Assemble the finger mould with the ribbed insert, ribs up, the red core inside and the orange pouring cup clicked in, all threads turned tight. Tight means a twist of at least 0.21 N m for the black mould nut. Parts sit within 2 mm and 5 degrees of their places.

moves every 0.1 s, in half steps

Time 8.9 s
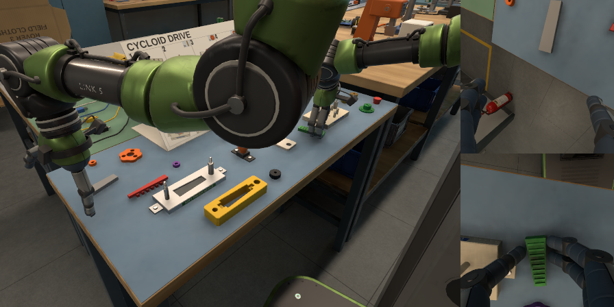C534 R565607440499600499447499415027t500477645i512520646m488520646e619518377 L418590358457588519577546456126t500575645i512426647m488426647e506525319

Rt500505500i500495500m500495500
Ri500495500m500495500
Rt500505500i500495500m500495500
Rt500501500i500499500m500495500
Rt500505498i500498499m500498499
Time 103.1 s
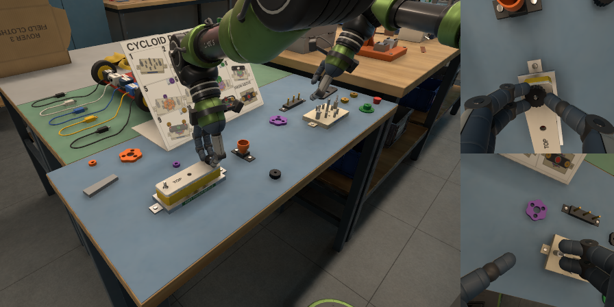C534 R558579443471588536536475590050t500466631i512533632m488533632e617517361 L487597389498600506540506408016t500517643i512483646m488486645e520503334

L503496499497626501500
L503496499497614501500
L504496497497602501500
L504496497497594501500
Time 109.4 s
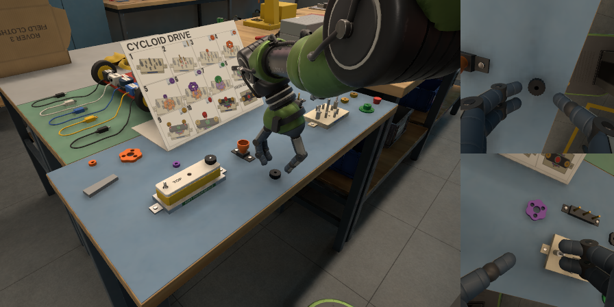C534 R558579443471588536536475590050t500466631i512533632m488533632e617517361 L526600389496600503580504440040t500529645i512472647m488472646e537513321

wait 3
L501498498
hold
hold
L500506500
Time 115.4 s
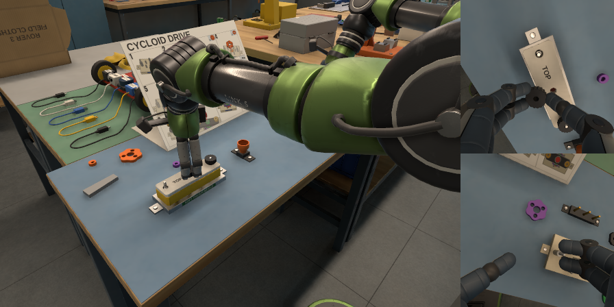C534 R558579443471588536536475590050t500466631i512533632m488533632e617517361 L476591372501600497465503594018t500519645i512484647m488483646e540518295

L425494472498430504500
L433496474499452502500
L449498480499472502500
L471500487
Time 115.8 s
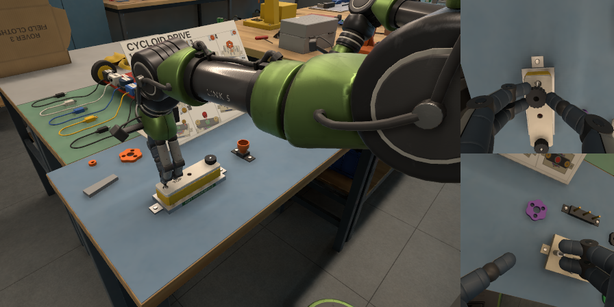C534 R558579443471588536536475590050t500466631i512533632m488533632e617517361 L465591369501600496441504581018t500519645i512484647m488483646e537518297

hold
hold
hold
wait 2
L503504499499500502500
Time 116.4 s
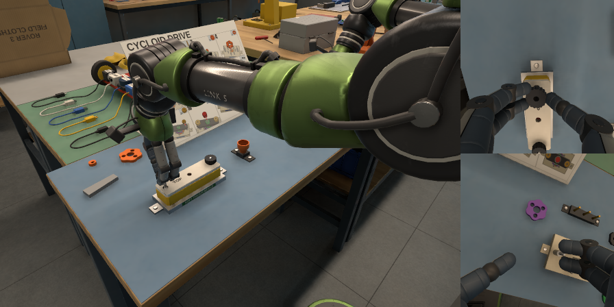C534 R558579443471588536536475590050t500466631i512533632m488533632e617517361 L464591368501600496441504580018t500519645i512484647m488483646e536518298

L504510500
L504516500498500504500
L505520498
L503518499i500513495
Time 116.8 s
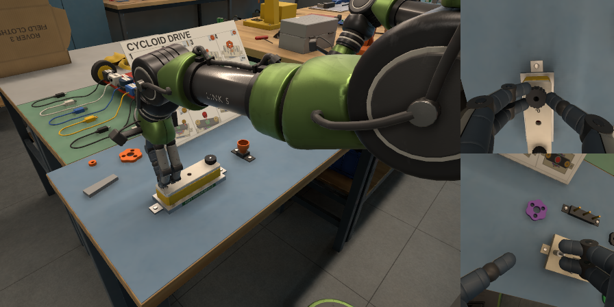C534 R558579443471588536536475590050t500466631i512533632m488533632e617517361 L465593368499600495440503580018t500519645i512484647m488483646e536518298

L503516499
L501510498
hold
hold
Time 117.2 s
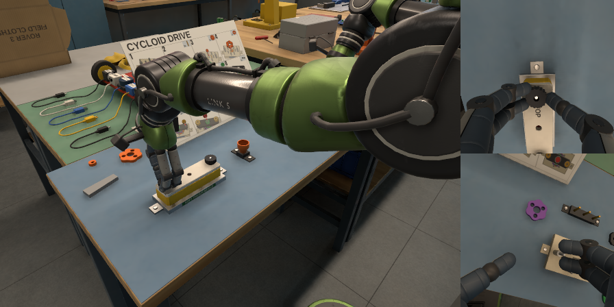C534 R558579443471588536536475590050t500466631i512533632m488533632e617517361 L465595368499600495440503580018t500519645i512484647m488483646e536518298

hold
L500500500500534496500
L502500501501570494500
L503500499500602491500
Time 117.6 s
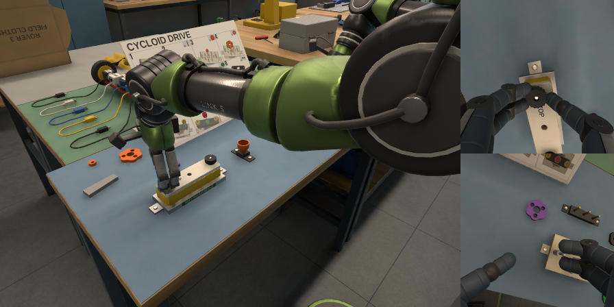C534 R558579443471588536536475590050t500466631i512533632m488533632e617517361 L465595368500600495459505591018t500519645i512484647m488483646e535518299

L503500499501624494500
L503500499502640496500
L503500499503650499500
L503498499503652499500
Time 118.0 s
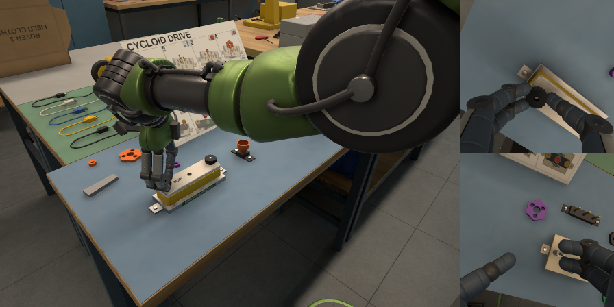C534 R558579443471588536536475590050t500466631i512533632m488533632e617517361 L465595368498600495534506594018t500519645i512484646m488483646e527516303

L503498499501652498500
L504498497501652498500
L504500497501652498500
L504500497499652497500
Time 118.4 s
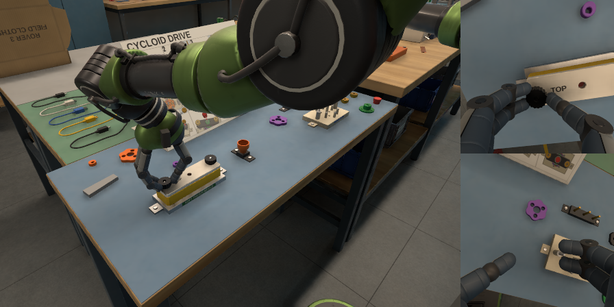C534 R558579443471588536536475590050t500466631i512533632m488533632e617517361 L465596368495600499593505536018t500519645i512484646m488483646e517511311

L502498496499652497500
L502498496498652499500
L502498496498652499500
L500498496498652499500
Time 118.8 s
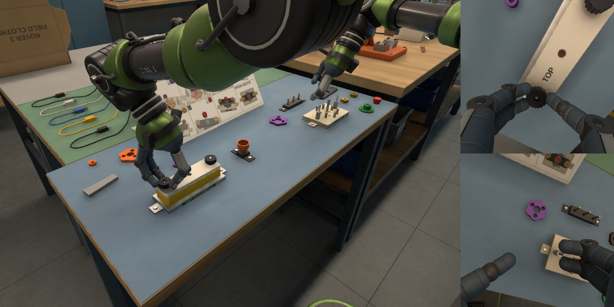C534 R558579443471588536536475590050t500466631i512533632m488533632e617517361 L465595368496600502589505454018t500519645i512484646m488483646e511506319

L500498496498652499500
L499500497498652499500
L499500497500652500500
L499500497500652500500
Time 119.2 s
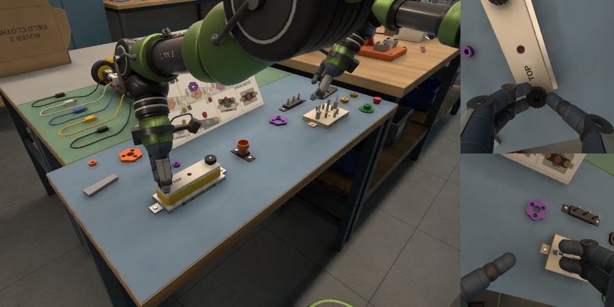C534 R558579443471588536536475590050t500466631i512533632m488533632e617517361 L465596367499600505524505403018t500519645i512484646m488483646e514506323

L499498497499652502500t500488496m500507498
L498498499499652502500
L498500499499654502500
L498500499499654502500
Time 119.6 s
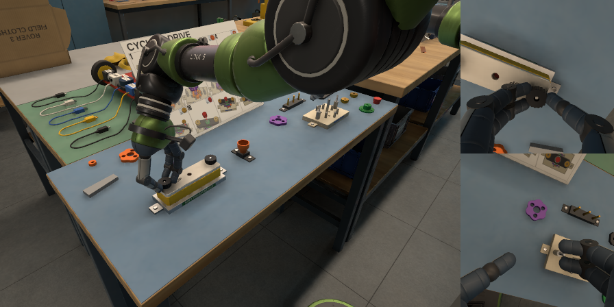C534 R558579443471588536536475590050t500466631i512533632m488533632e617517361 L465596368504600504442505419018t500519645i512484646m488483646e523511317

L500500500499652502500
L500500500499652502500
L500500500502652501500
L500500500502648501500
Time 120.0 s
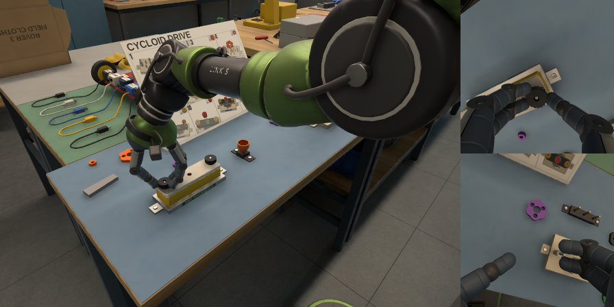C534 R558579443471588536536475590050t500466631i512533632m488533632e617517361 L465596368506600500401506491018t500519645i512484646m488483646e531516306

L502500501502640501500
L502498501503628504500
L500498500503594504500
hold
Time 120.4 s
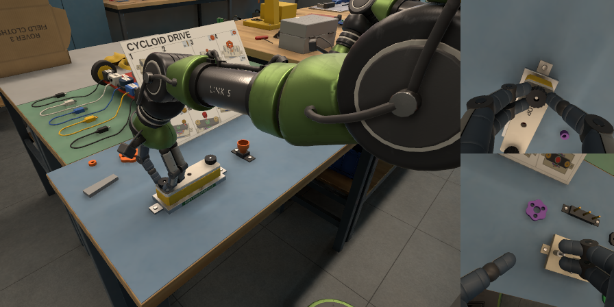C534 R558579443471588537536475590050t500466631i512533632m488533632e617517361 L465596368504600497416505554018t500519645i512484646m488483646e535517300

L500498500502522501500
hold
hold
hold
hold
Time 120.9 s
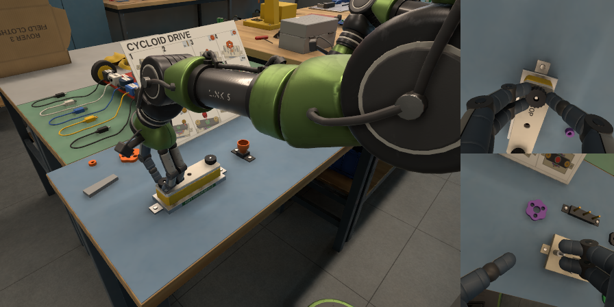C534 R558579443471588536536475590050t500466631i512533632m488533632e617517361 L465596368504600497419505558018t500519645i512484646m488483646e535518299

L500498500500494500500t500493498i500508497m500504499
L500498500500484500500t500499500i500502500m500501500
L501496498500454500500t500501500i500499500m500499500
L501496498500420500500t500503500i500498500m500498500
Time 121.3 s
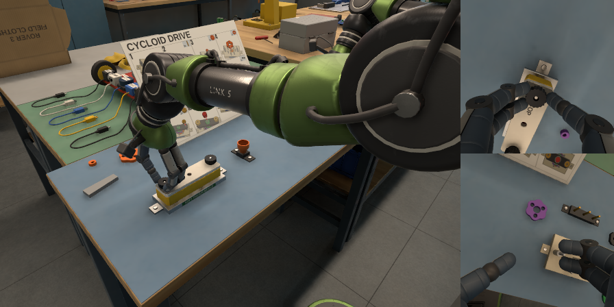C534 R558579443471588537536475590050t500466631i512533632m488533632e617517361 L465595368504600498412505547022t500520646i512482647m488481647e535517300

L502494496500390500500t500504500i500497500m500497500
L501492498499370502500t500505500i500493500m500495500
L499490497499358502500t500505500m500495500
L499492497499350502500t500502500
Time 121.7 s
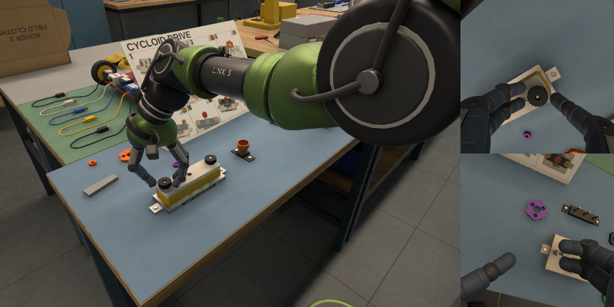C534 R558579443471588536536475590050t500466631i512533632m488533632e617517361 L465594368505600501403506478033t500526646i512476647m488477647e532516305

L499494497499348502500
L501496498499348502500
L502498496497350501500
L504498497498350499500
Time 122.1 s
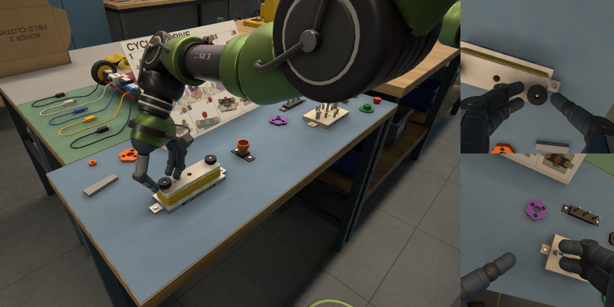C534 R558579443471588536536475590050t500466631i512533632m488533632e617517361 L465594368502600505453505412034t500526646i512475647m488475647e525512315

L504498497498350499500
L504496497498350499500
L504496497498350499500
L502496496498350499500
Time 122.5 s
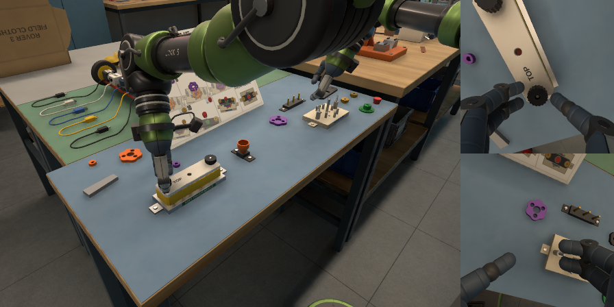C534 R558579443471588536536475590050t500466631i512533632m488533632e617517361 L465594368498600505534505406034t500526646i512475647m488475647e516507322

L502498496498350499500
L502498496499350497500
L503498499501348498500
L502498501501348498500
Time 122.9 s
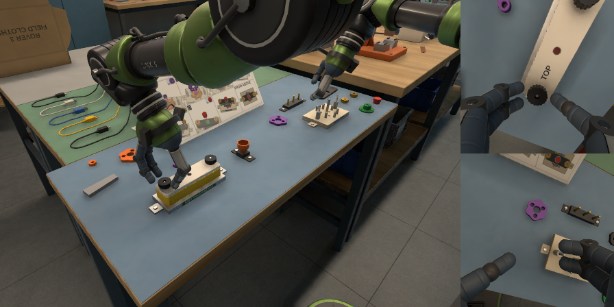C534 R558579443471588536536475590050t500466631i512533632m488533632e617517361 L465594368495600502593505464034t500526646i512475647m488475647e511506320

L502498501500348500500
L503498499501350498500
L503498499501350498500
L503498499501350498500
